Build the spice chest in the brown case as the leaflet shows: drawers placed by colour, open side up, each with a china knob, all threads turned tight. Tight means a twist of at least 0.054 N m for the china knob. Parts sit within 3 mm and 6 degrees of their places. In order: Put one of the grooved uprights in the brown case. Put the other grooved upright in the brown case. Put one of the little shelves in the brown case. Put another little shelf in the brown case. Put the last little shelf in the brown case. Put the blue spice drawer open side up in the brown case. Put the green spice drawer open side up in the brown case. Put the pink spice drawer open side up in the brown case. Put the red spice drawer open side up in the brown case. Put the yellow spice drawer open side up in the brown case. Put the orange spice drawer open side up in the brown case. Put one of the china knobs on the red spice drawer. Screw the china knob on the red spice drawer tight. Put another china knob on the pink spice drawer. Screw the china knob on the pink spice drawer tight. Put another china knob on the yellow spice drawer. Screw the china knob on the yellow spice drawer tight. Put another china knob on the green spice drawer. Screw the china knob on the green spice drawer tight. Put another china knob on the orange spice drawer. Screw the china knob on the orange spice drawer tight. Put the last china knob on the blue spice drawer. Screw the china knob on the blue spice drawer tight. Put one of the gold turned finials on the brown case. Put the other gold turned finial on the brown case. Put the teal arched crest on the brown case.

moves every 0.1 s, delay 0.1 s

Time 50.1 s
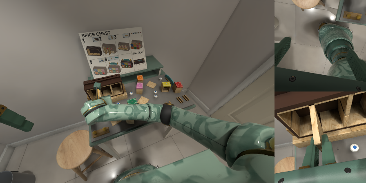C548 R449604331471562573593501536008e534590299 L419558269500600500596500526110e368515219 E484548

R500499502
hold
hold
R498499507498500500500
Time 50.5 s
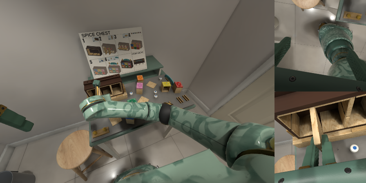C548 R449603332472565571593501536008e533590300 L419558269500600500596500526110e368515219 E484548

R495498515497500499500
R492499521
R492499522
R492499521
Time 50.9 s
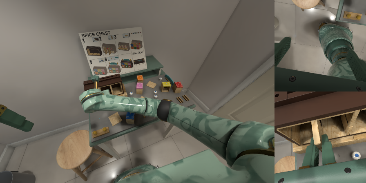C548 R446603338473567569593501536008e531586302 L419558269500600500596500526110e368515219 E484548

R493499520
R494499515
R496499509
hold
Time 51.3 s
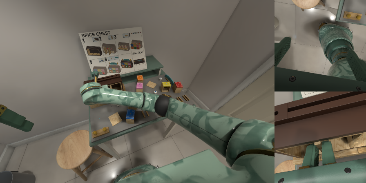C548 R443603346473567569593501536008e529581305 L419558269500600500596500526110e368515219 E484548

R500499500500500500514
R501500499
hold
hold
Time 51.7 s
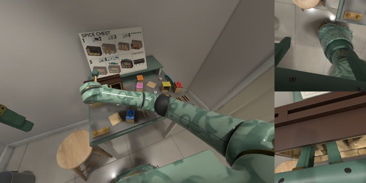C548 R443603346473567569593501536022e529581305 L419558269500600500596500526110e368515219 E484548

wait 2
R505499487
R510499475499501501500
R510500475496506506500
R509502481492512510500
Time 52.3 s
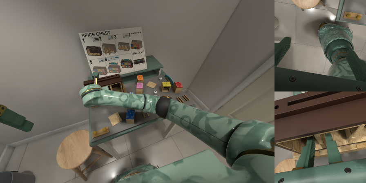C548 R445603341473567569593501535022e531584303 L419558269500600500596500526110e368515219 E484548

R509503484488518514500
R510503484485522516500
R511503484484524517500
R511504485485525517500
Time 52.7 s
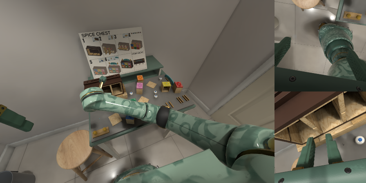C548 R449604334475573563597524510022e530592295 L419558269500600500596500526110e368515219 E484548

R511504486485526517500
R510503487486525515500e490512474
R506501492491516509500e499502497
Re509491521
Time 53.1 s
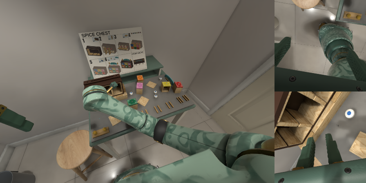C548 R454605328477581555584545469022e526599283 L419558269500600500596500526110e368515219 E484548

R501499501500501500500e514484533
Re514479536
R500499500e513475536
Re512470535
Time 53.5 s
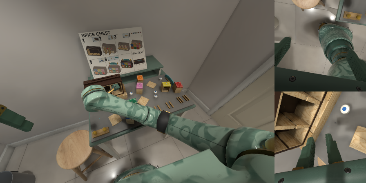C548 R454605327478581554581546463022e531593294 L419558269500600500596500526110e368515219 E484548

R500499500e511466534
Re509462532
R500499500e507458530
Re504455526
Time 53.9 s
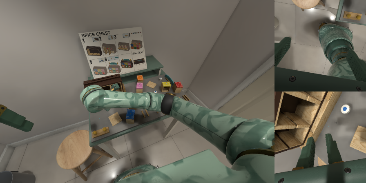C548 R454605327479581554581546463022e535580308 L419558269500600500596500526110e368515219 E484548

R501499500499501501540e502457521
R505500495494511506540e503475511
R509502490488522511537e505495503
R510503488485527513500
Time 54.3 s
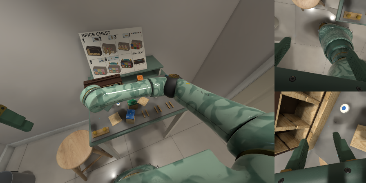C548 R455606326479582553577547456062e536564317 L419558269500600500596500526110e368515219 E484548

R510503488485528513500
R510503488486529512500
R510503488487530511500
R510503488487530510500e505495504
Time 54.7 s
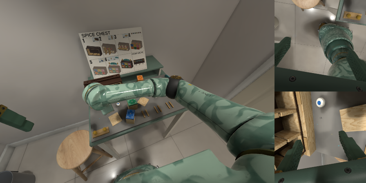C548 R459607321483589542542545421071e539567316 L419559269500600500596500526110e368515219 E484548

R510503488487530509500
R510503488487530508500
R510503487487531508500
R510503488488532507500
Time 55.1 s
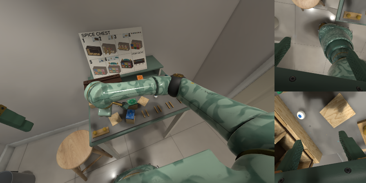C548 R464608316487594532497531405071e541565318 L419558269500600500596500526110e368515219 E484548

R510503488488532506500
R510503487488532505500
R509503487489531503500
R508503489490530502500
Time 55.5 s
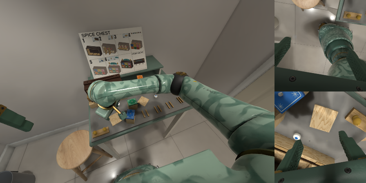C548 R468610311490597520451513414071e543563319 L419558269500600500596500526110e368515219 E484548

R507503490491527502500e503499501
R505502493493521501500e502501500
R503502496495515500500
R501501498498508500500
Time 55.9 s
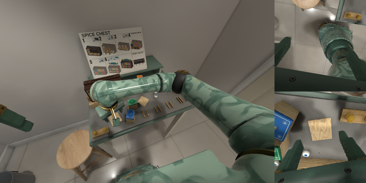C548 R471611307494599511421501439071e544562319 L419558269500600500596500526110e368515219 E484548

hold
hold
hold
R501513500499499500500
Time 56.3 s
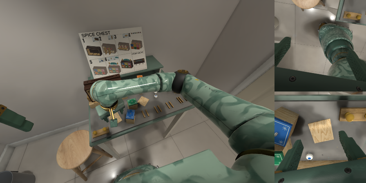C548 R471612307494599509417500444071e544562319 L419558269500600500596500526110e368515219 E484548

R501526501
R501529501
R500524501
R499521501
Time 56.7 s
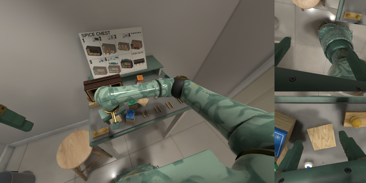C548 R471621307494600508417500444071e545568317 L419558269500600500596500526110e368515219 E484548

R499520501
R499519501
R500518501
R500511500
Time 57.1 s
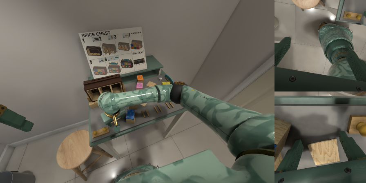C548 R470630308494600508417500444071e545573315 L419558269500600500596500526110e368515219 E484548

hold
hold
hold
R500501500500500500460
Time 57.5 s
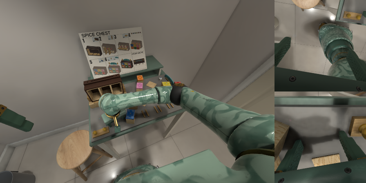C548 R470631308494599508417500444070e545575314 L419558269500600500596500526110e368515219 E484548

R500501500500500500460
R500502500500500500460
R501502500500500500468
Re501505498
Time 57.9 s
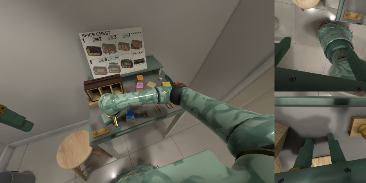C548 R470631308494599508417500444029e545575314 L419558269500600500596500526110e368515219 E484548

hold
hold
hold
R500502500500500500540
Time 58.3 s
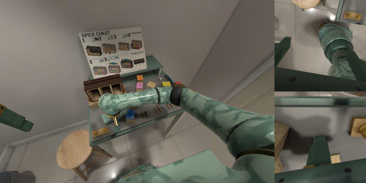C548 R470631308494600508417500444000e545576314 L419558269500600500596500526110e368515219 E484548

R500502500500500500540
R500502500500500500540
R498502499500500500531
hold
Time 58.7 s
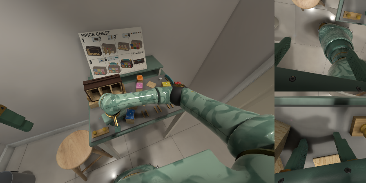C548 R471631308494600508417500444065e545576314 L419558269500600500596500526110e368515219 E484548

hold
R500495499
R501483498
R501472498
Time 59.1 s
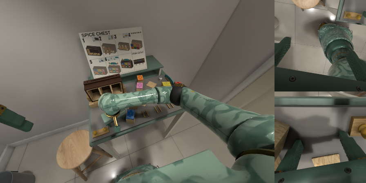C548 R471630307495600508417500444071e545575314 L419558268500600500596500526110e368515219 E484548

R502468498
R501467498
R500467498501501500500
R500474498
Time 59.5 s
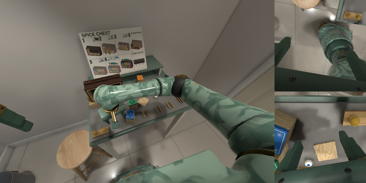C548 R471616307494599508417500444071e545567318 L419558269500600500596500526110e368515219 E484548

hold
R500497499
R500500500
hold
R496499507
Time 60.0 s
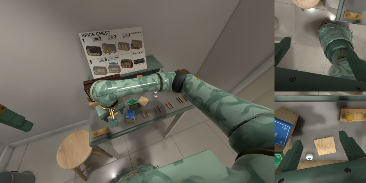C548 R471612306494599509417500444071e544561320 L419558268500600500596500526110e368515219 E484548

R487498519e492503497
R482498526500499500500
R484501525
R489501518
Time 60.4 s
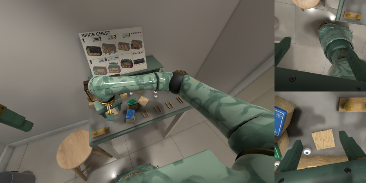C548 R467611313495599509417500444071e541562319 L419558269500600500596500526110e368515219 E484548

R495501508500500501500
hold
hold
hold
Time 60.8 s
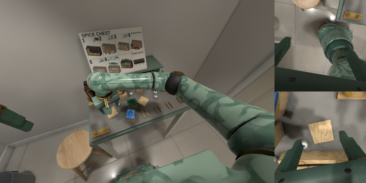C548 R463612318494599508417500444071e539562318 L419558269500600500596500526110e368515219 E484548

R500515501
R499531502
R499538502500500499500
R499535503
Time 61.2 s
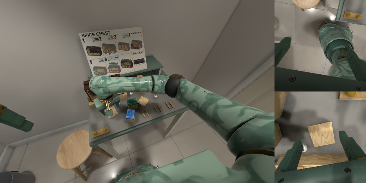C548 R463618318494599508417500444071e539567317 L419558269500600500596500526110e368515219 E484548

R499529502
R499522501
R499512500
R500504500
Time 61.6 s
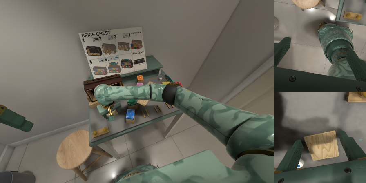C548 R462631319495600508417500444071e538573313 L419558269500600500596500526110e368515219 E484548

hold
hold
hold
R500501500500500500460
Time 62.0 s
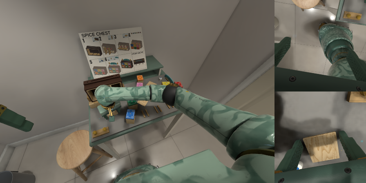C548 R462631319494599508417500444071e538574313 L419558269500600500596500526110e368515219 E484548

R500501500500500500460
R501501500500500499460
R501501500500500500490
R500501500501500500490
R500501500501500500490
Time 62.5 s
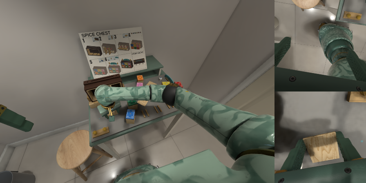C548 R462631319494600508418500443060e538574313 L419558269500600500596500526110e368515219 E484548

hold
hold
hold
hold
R500491500500501499500
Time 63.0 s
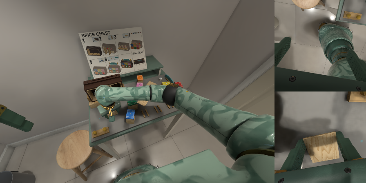C548 R462631320494599508418500443060e538574313 L419558269500600500596500526110e368515219 E484548

R500479502500503499500
R497466508500507500500
R495459513500511501500
R493459514500512501500e491476507
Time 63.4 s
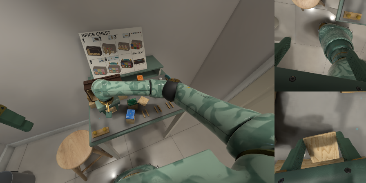C548 R462621322495599509414500450060e537569315 L419558269500600500596500526110e368515219 E484548

R494464513500511500500e491478505
R496473512500508500500
R496481510500506500500
R498491505
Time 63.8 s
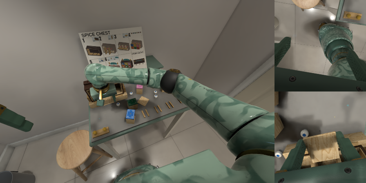C548 R459608327496599510407499462060e534559317 L419558268500600500596500526110e368515219 E484548

R499496502
hold
hold
R501500502
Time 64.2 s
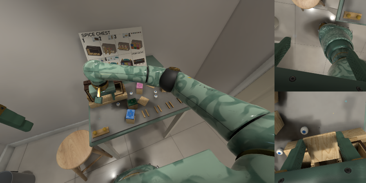C548 R459606328496599510407500464060e533557318 L419558268500600500596500526110e368515219 E484548

R501500504499501500500
R500500506
R498499506
R497499507
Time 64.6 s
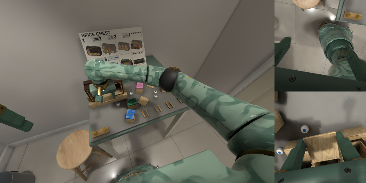C548 R459606330496600509406499465060e533557317 L419558268500600500596500526110e368515219 E484548

R497499506
R498500504
hold
hold
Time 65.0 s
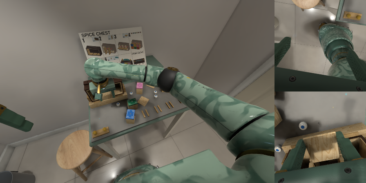C548 R458606333496600509406499465060e531557317 L419558268500600500596500526110e368515219 E484548

hold
R498499509
R494499517
R492499520
R493500518
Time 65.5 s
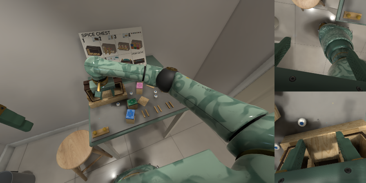C548 R456606336496600508406499465060e529557316 L419558268500600500596500526110e368515219 E484548

R496499512
R499499504501500501510
R500499500501500500509
hold
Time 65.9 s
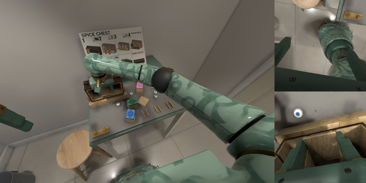C548 R454606342496600509406499465068e526556315 L419558268500600500596500526110e368515219 E484548

R500500500500500500500
R501500499501500501500
R503501493505500502500
R505502487508500503500
